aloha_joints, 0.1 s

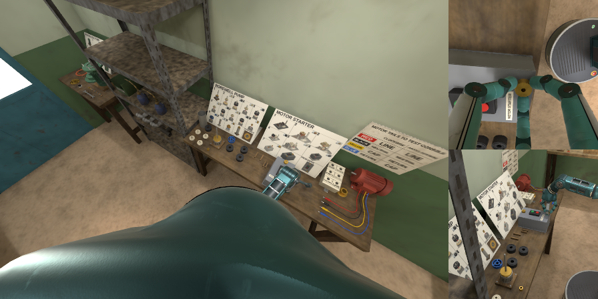R joints 36 11 83 -10 -54 -164, 417 -267 102, 0 0 -100, -66 76 0, 22, tips 0 -19 153, 17 10 153, -17 10 153. Torso joints 827. Base. Camera 97 11 926, 51 9 -85, 17 -99 0
[0.633, 0.187, 1.441, -0.177, -0.949, -2.867, 0.15, 0.000, -0.019, 0.153, 0.017, 0.010, 0.153, -0.017, 0.010, 0.153, 0.827, 0.000, 0.000, 0.000]

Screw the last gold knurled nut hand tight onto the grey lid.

[0.588, 0.202, 1.420, -0.373, -1.020, -2.543, 0.04, 0.000, -0.010, 0.148, 0.004, 0.002, 0.146, -0.005, 0.003, 0.146, 0.827, 0.000, 0.000, 0.000]
